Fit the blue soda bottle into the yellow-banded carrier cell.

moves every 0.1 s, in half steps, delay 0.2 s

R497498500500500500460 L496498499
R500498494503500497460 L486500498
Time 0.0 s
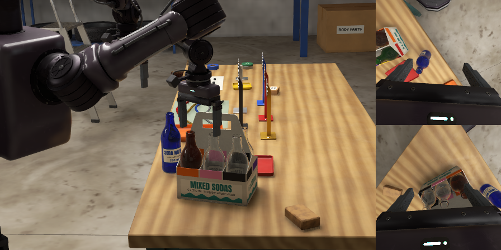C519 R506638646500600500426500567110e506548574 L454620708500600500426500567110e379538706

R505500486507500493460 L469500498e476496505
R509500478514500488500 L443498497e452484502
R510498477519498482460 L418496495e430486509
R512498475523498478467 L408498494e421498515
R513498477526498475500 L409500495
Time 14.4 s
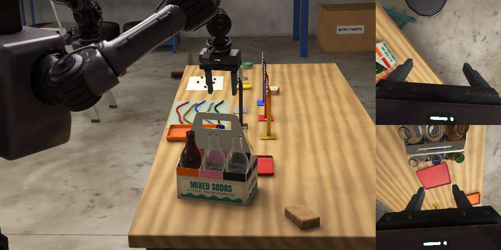C519 R523622684506597523405499530060e503547595 L426620707500600500426500567110e352538709

hold
hold
hold
hold
hold
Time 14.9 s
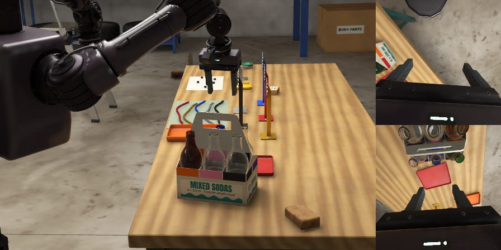C519 R523622684506597523405499530060e503547595 L426620707500600500426500567110e352538709

done
